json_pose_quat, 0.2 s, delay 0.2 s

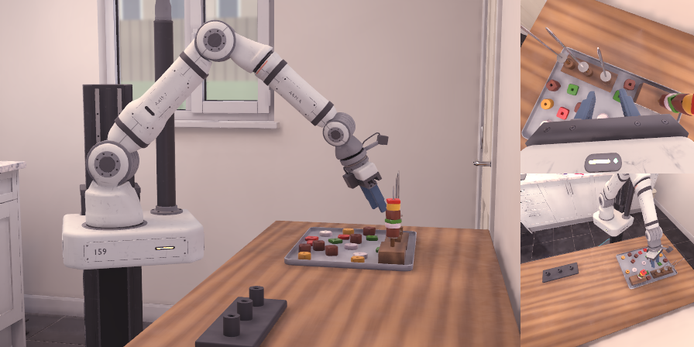R 232 652 118, 0 49 -87, 100 1 0, 44. Base. Camera 1973 -103 432, -96 25 -12, 25 97 0
{"arm": {"position": [0.232, 0.652, 0.118], "rotation": [0.179, -0.681, -0.687, -0.177], "gripper": 0.044}, "base": [0.000, 0.000, 0.000]}

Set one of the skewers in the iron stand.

{"arm": {"position": [0.232, 0.657, 0.116], "rotation": [0.180, -0.681, -0.687, -0.179]}}
